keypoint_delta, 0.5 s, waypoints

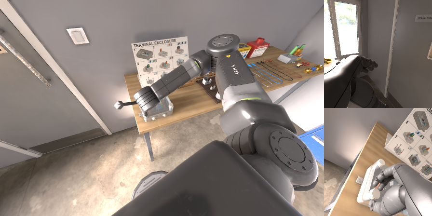R -87 466 356, 0 100 0, -22 0 98, 28, tips 15 24 124, 24 68 126, 6 67 125, -10 42 57, -22 41 52. L -535 105 -60, -32 66 68, 94 33 12, 96, tips 15 12 123, 21 -106 124, 4 -106 125, -13 -107 122, -28 -104 102. Base. Head -32 50. Camera 554, 0 78 63, 100 -1 0

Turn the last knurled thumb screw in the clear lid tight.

R500502498541499529463499472t500500500i500501500m500503500r500498507l500498507 L502500500499500500499499500 B500500500
